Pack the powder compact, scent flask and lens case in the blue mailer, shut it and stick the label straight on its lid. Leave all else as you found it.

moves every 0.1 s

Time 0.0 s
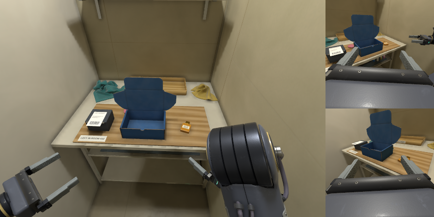C539 R535620340439507579579501561110e531550288 L427601313564507576576503435110e427547220

R501500500 L501499499500500500486
R501500512498500498500 L507502507498503503500
R502500532494500495500 L516507519496509507500
R504500546491499494500 L522511526494512510500
R504500550490500493500 L524511528494513511500
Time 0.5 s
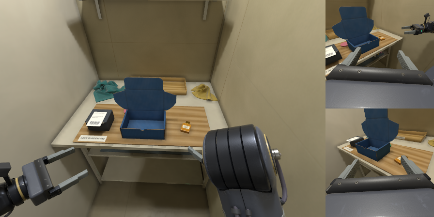C539 R536620354439519577578501562110e529549286 L434605321572519566566506425096e424544228

R505501549490500492500e489508504 L524511527494513511500
R505501548491500492500e490511509 L524511526494513511500
R505502548491501493500e494513512 L523511526493512511500
R504501548491501493500e497514515 L523511526494512511500
R504501549490500492500e498517518 L524512526494513511500
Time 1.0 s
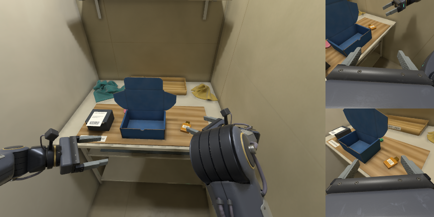C539 R538621381443540572578501562110e525555291 L447611336580542543545507411096e421538250

R504502548490500492500e500520520 L523511526494513511500
R505502547491501492500e503523522 L523511525494512511500
R505501547491501492500e506526524 L523511525494512510500
R504501548491501492500e510530527 L523511525494513510500
R504502548491501492500e516534529 L523512526494513511500
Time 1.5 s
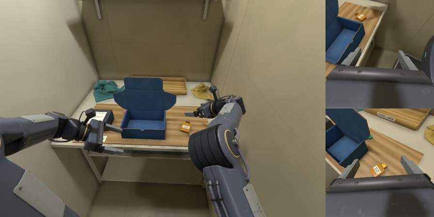C539 R539622404450558564579501562110e528568303 L458617349578560520523503403096e431534277

R503502539493501493500 L520510521495510509500
R503501525495501496500 L513506513497506506500
R501499511498501498500 L506502505499503503500
hold
hold
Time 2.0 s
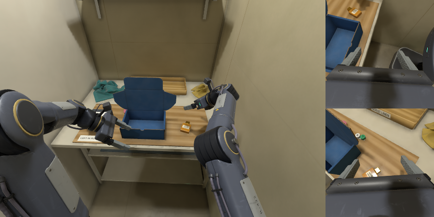C539 R540623417455567559579500561110e534577311 L464620356573568508512500401096e438535289

hold
L501499499
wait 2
R502498498 L501498498
hold
L501498498
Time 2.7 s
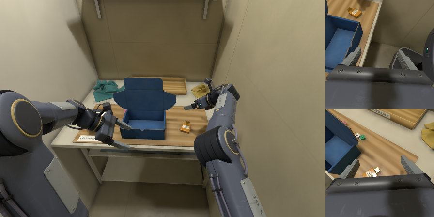C539 R540622417455567559580500561110e534577311 L464620355573568509512500401096e438535288

hold
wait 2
R501499498
R502499497 B501501500
R503499496 B502502501
R503499495 B503502501
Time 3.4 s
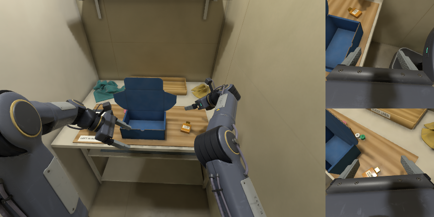C539 R541622416455567559580500561110e534576310 L464620355573568509512500401096e438535288

R503499494 B504503501
R505499493 B505504501
R505500492 B506504502
R505499490500501500500 B507504502
R506499489 B507505502
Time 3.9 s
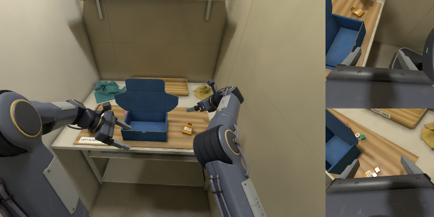C539 R543622412455567560580500560110e532574308 L464620355573568509512500401096e438535288

R507499489 B508506502
R507499488 B509506503
R508499487 B510507503
R509499487500501500500 B510508503
R509499485 B510508503
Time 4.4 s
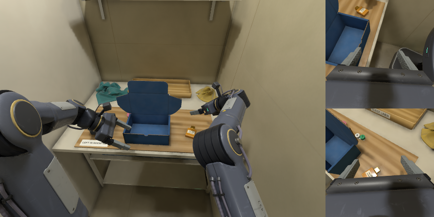C539 R547622406456567560581500559110e531570305 L464620355573568509512500401096e438535287

R509499484 B511508503
R510499484 B511508503
R510500484499501500500 B512509503
R510500483 B513509504
R510499483500501500500 B513509504
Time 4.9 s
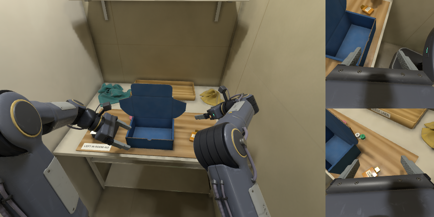C539 R552622398457567560581500558110e531565302 L464620355573568509512500401096e438535287

R511499482e497494495 B513510504
R511499481 B514510504
R510499481500501500500 B514510504
R510500482 B514510504
R511499481 B514510504
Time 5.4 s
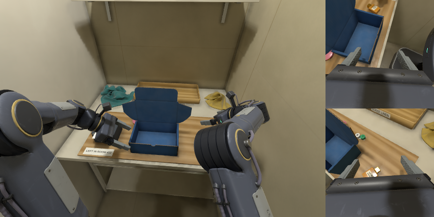C539 R558623388458567561582500557110e530561298 L464620355573568509512500401096e438535288

R512499481500501500500 B514510504
R511500481 B514510504
R510499481 B514510504
R510499482 B513510504
R511499481500501500500 B513510504
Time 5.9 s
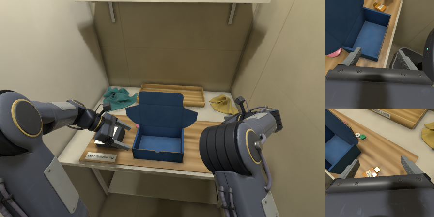C539 R563623378458567562583500556110e531557295 L464620355573568509512500401096e438535288

R510499481 B514510504
R509500482500501500500e500497496 B513510504
R510500483 B513509503
R509499483 B512509503
R509499484500501500500 B512509503
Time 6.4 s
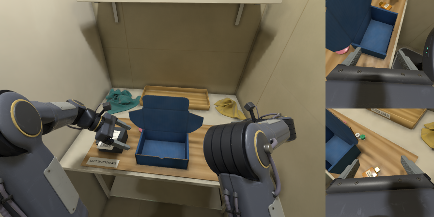C539 R568622369459567562584500555110e532553292 L464620355573568509512500401096e438535287

R508499484 B512509504
R508499485 B511508504
R508500486 B510507503
R507500486 B510507502
R507500487500501500500 B509506502
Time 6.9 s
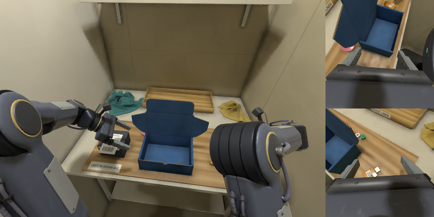C539 R572622363460567563584500554110e534551290 L464620355573568509512500401096e438535288

R506499488 B508506503
R506499488 B508506503
R505499490 B507505502
R505500491 B506504501
R504500492 B505504501
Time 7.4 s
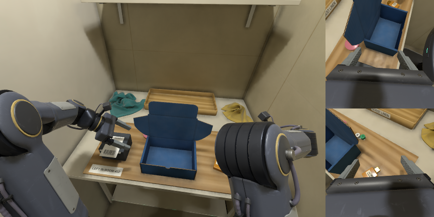C539 R575622357461567563585500553110e535549288 L464620355573568509512500401096e438535288

R503499493500501500500 B504503501
R502499495e498501501 B504503501
R502499495 B503502501
R502500497 B502502501
R502500497
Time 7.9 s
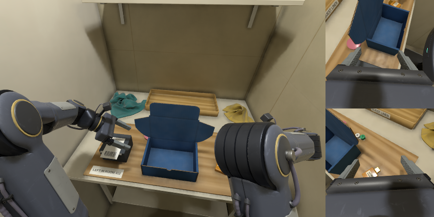C539 R576622355461567564585500552110e535549288 L464620355573568509512500401096e438535288

hold
hold
R500499499
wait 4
R500503498499500501500
R501508496497500502500e508499501
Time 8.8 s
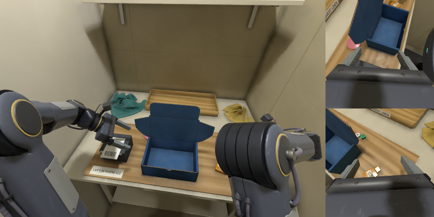C539 R576624355461567563585501552110e535549288 L464620355573568509512500401096e438535288

R501514493495499502500e514497501
R500519490494498503500e519496501
R499523488492498505500e524497501
R498525486491497505500e529497500
R497524485491496505500e532496498
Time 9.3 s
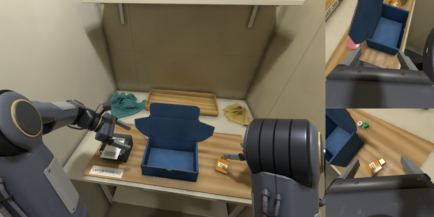C539 R575635349453572551582515555110e546547288 L464620355573568509512500401096e438535288

R495522484492494505500e535495496
R494520484493493505500e538496493
R494515485494493504500e538496490
R494510486496492502500e538496486
R495504488499491501500e536496483
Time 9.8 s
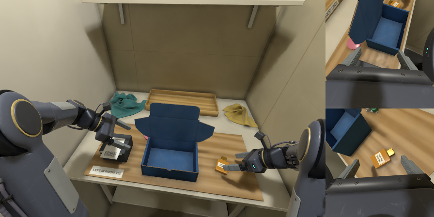C539 R571644342442573536573526563110e566544283 L464620355573568509512500401096e438535288

R497500491501491499500e534497481
R499496494503491498500e530497479
R501492496504491496500e527497478
R504489498505492495500e523497477
R506487500507493494500e520497478
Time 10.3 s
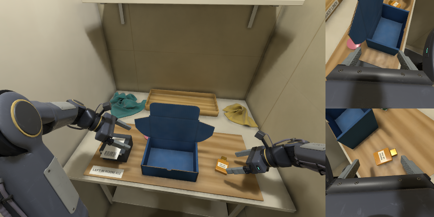C539 R572641340441574532563517576110e582542272 L464620355573568509512500401096e438535288

R506487501507495494500e516497480
R506487502507496494500e512497482
R506488502506496494500e509499484
R506489501505497495500e506499487
R505492501503498497500e504499492
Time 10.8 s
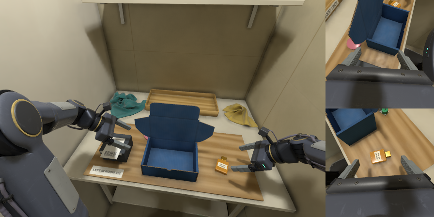C539 R576635341447576537558502581110e588541262 L464620356573568509512500401096e438535288

R503494501502499498500e503499495
hold
hold
hold
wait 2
R498500499
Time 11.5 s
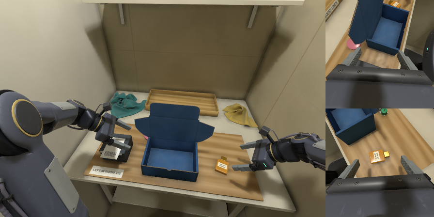C539 R576634342448577537558500581110e589541261 L464620356573568509512500401096e438535289

hold
hold
hold
R500506499502498501500 L500507519500505500500
R500514499503497502500 L501516538500510501500
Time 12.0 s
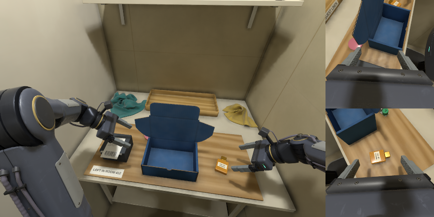C539 R576636342446575537557499583110e589541262 L464622362573568505507500400096e440536294

R501519501502496501500 L506523546500512501500
R501516500501495500500 L510522544500512500500
R501512499500494499500 L511521543500513500500
R503509499499494498500 L511522541501513500500
R504506499498495497500 L511526540501513500500
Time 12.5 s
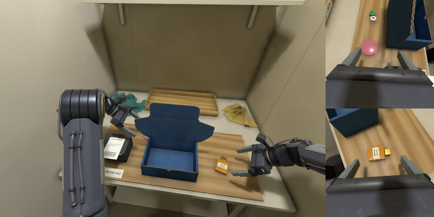C539 R577644342444576532548499588110e592545267 L469635385571569487483500402096e449555324

R503502498498496497500 L511527537501512500500
R502500498498497497500 L507522525501509500500
R502499499499498498500 L503515513501506500500
L501506504
hold
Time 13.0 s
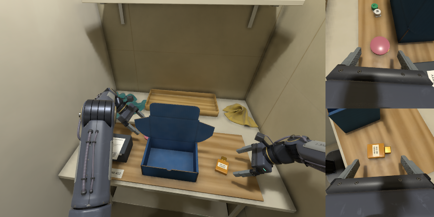C539 R578644341445579528545499589110e591546269 L472644394569569478470500405096e450572337

hold
hold
hold
L499499499
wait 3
R486511505 L514512494
R473523512499500500500 L528523490e518501501
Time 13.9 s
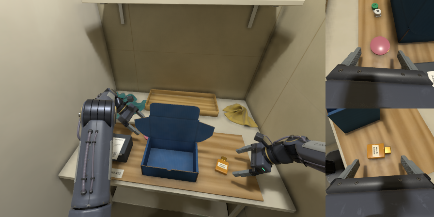C539 R576646342445579528545499589110e591546271 L474645394569569479471500404096e451572337

R472527513 L529527490
R481522509500500500460 L520523493500500501460
R489516504501501500460 L511516495500500500460
R495510501501501500460 L505509497500500500460
R498504499500500500500
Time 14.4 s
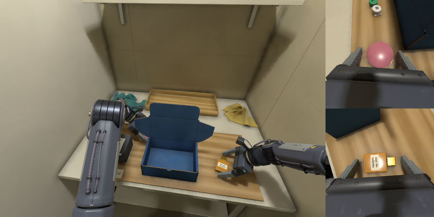C539 R566657347445579528545500589106e591551279 L483656391569569479470500404085e457574338

R500501499500500500460 L501500499500500500460
R500499499500500500460 L500499499501500500460
R500499499500500500490 L500499499501500500490
R500499499500500500490 L500500499500500500490
R500499499500500500490 L500500499500500500490
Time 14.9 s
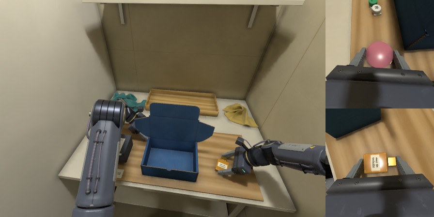C539 R566657347445579528545500589083e591551279 L483657390569569479470500404070e457573338

hold
hold
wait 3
R496481499501499501500 L496482498
R490463499 L491464497500499500500
R477458498502498503500 L481457493500498500500
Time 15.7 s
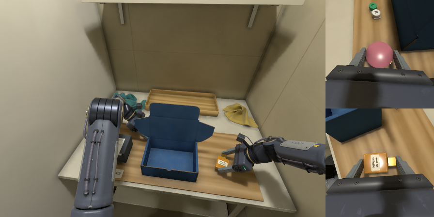C539 R564649347444578528545500590083e589548275 L482649390569569479471500404070e456569335

R465464499503496505500 L471463489500498500500
R458468499503495505500 L464468486500497500500
R456473498502494505500 L462473483500497500500
R453479497501493504500 L463476477500496500500e487480482
R452485497501492502500 L467479471500496501500
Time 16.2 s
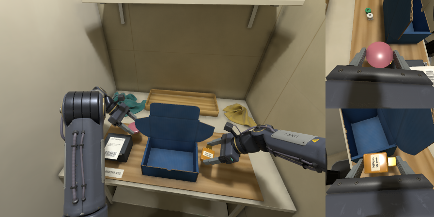C539 R542634346436572525536500593083e583542270 L463633382570570484477500403070e448557326

R450493496501491500500 L478483463500496501500
R450499496500491499500 L489488456500496500500
R451500497499490496500 L503495453500496499500
R455498497498490493500 L512500455499497499500
R468497497498492494500e472498509 L513502466499498500500
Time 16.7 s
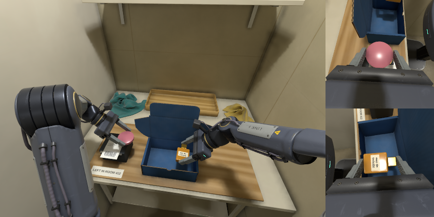C539 R516632345436576512518500598083e573542277 L460628360571569489485500401070e443542307

R484497498499495496500e479497504 L509502480
R495498499500498498500 L505501491
hold
hold
L500499499
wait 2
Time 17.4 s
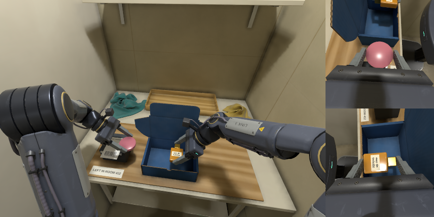C539 R512632345439579509514500599083e567541278 L462629355571570489485500401070e443540303

R492520505e488508516
R485540511e482517532
R484548512
R489543509
R494531504
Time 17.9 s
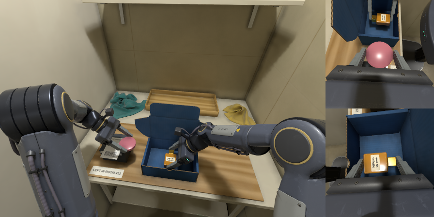C539 R506650349439579508514500599083e562549291 L462629355571570490486500401070e443540303

R498519501501501500512
R499509500
R500504499500500500500
R501501499
R501500499
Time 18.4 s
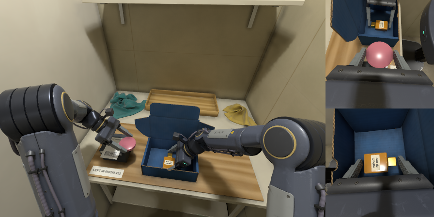C539 R505656350439579509514500599095e561553295 L462629355571569489485500401070e443540303

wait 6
R501499499
hold
hold
R502477498 L511500497
R503454497 L521500495
R509445492500501502500 L526499493
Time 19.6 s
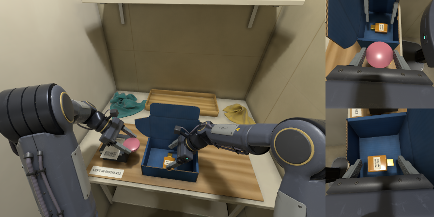C539 R506644349439579509514500599095e561548289 L468630354571570489485500401070e444539302

R515451486500501504460 L525499494
R522455483500501505460 L525500495
R528459482499501505460 L525500495
R536470483499500506500 L525500495
R544483485499498506472 L525500495e509498497
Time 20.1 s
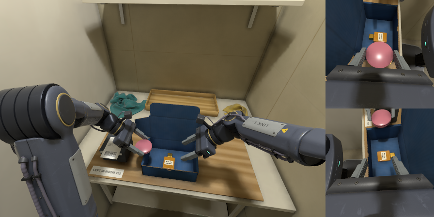C539 R521623341432572509516502599058e571538271 L481630352571570489485500401070e446538300

R546502492499497505500 L525500495
R545518500499495503500 L525500494
R540528508499494503500 L524500494
R537533515500494503500 L524500495
R530530524500494503500 L524500495
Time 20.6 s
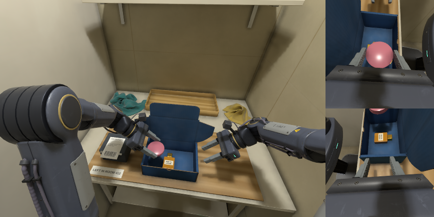C539 R543635345426568502506504600052e580546279 L494631349571570489485500401070e449536298

R524526534500494503500 L524500494
R512519542501495503500 L524500494
R502513548502495504500 L524500494
R490507549502494504500 L523500494
R482505549502495504500 L524500494
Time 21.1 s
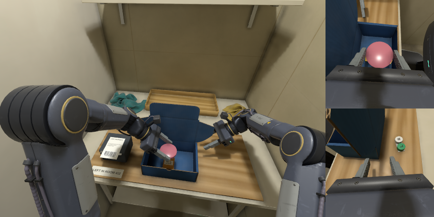C539 R545643369422562494494503600052e582567302 L507631346571570489485500401070e453536297

R475501547502495504500 L524500494
R473499542502496503500 L522499494
R477498530501497502500 L517499495
R484497518501499502500 L510499497
L505499498
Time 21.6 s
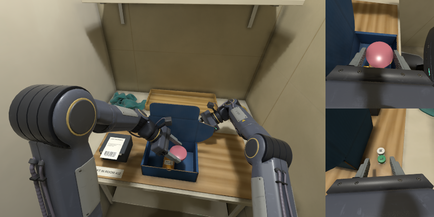C539 R535643386420559490488501599052e573589315 L516631344571570489485500401070e456536297

R498498502
hold
R499500499
hold
hold
hold
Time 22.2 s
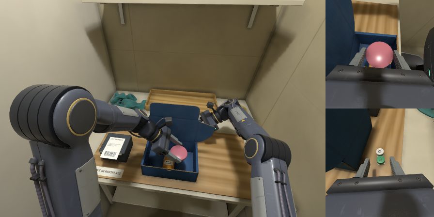C539 R535643386420559491489500599052e573590316 L517631344571570489485500401070e456536297

hold
L509520502e517508516
R498501499 L517541505e529517532
R486511499500498500500 L518548506e529523537
R472522497500496500500 L514544505
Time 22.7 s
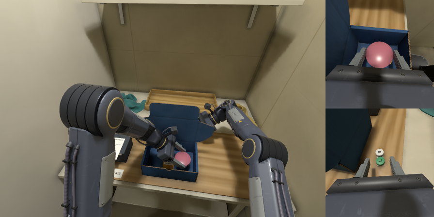C539 R531647386420559489487500599052e572591316 L523648346571570489485499401070e465542307

R471525496 L508531503
R479522496500499500460 L503519501501499500512
R488515497501500500460 L501509499
R494510498501500500460 L500505498500500500500
R499504499
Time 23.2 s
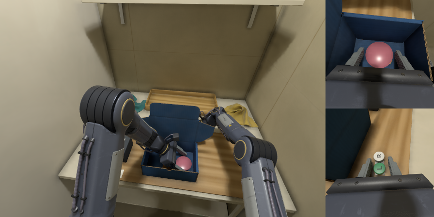C539 R523656385420559488485500599035e567594318 L525656347571569490486500401082e469548314

R500501499500500500460
R500499499500500500471
hold
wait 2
R508483496500501500500 L500482499
R517469492500502499500 L499465499
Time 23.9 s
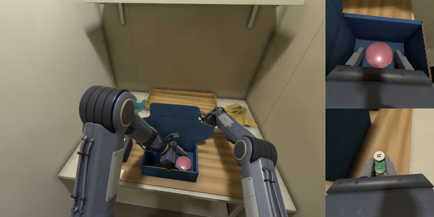C539 R524654384420559488486500599027e568592317 L525653347571569490486500401082e469546312

R530470485501503499500 L497458498501499500500
R538483480501504499500 L495460498501497501500
R543490476501504499500e528472479 L493461497501497501500
R542492472501505499500e528472476 L492460497501497501500
R535490466501505499500e524469472 L490461498501496501500
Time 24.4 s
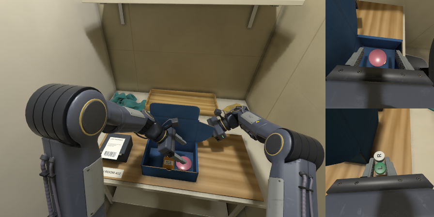C539 R543644374420560496494498600027e581574306 L522631346571571494490501400082e459536297

R527487462501505499500e518465468 L489461499501496501460
R513482458501505500500 L488461500501497502460
R499479457500506501500 L488462502500498503460
R483479461500505501500 L487463505499498503460
R471479466500504501500 L486463508499498502460
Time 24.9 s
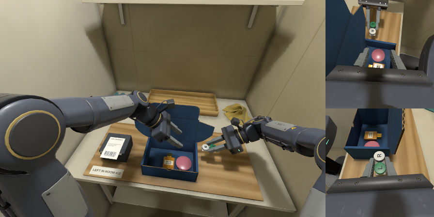C539 R547635353420560506505496600027e586554287 L515611348568573498496502400048e448532284

R462482473500504501500 L486464510499498502460
R456486481500504501500 L487465511499498503460
R451491489499503501500 L487465513499498504500e503499498
R450495495499502500500 L487466515499498503500
R449499500499502500500 L487468519500497503500
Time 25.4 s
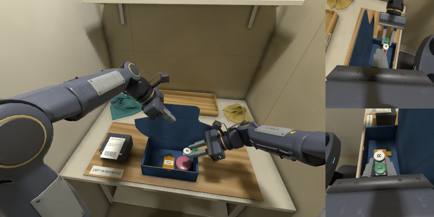C539 R524629345420559510511497599027e579545279 L508592355564577499500500400000e447532282

R449502504499502500500 L486470522500496503500
R449503505499502500500 L488473526500496503500
R452503505499502501500 L489477528500497503500
R465502503 L492485521500498503500
R479501501 L496492512
